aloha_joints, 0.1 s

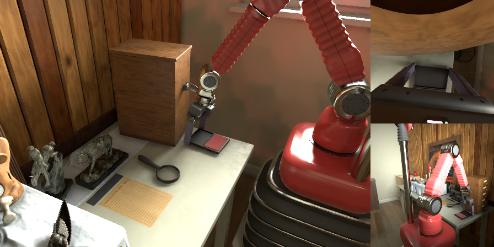R joints -13 28 121 -11 20 27, 527 95 759, 20 -2 -98, -9 -100 0, 110. Camera 124 983 1416, 38 -76 -53, -89 -46 2
[-0.219, 0.491, 2.111, -0.188, 0.355, 0.478, 0.86]

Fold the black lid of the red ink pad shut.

[-0.219, 0.452, 2.113, -0.169, 0.394, 0.458, 0.85]
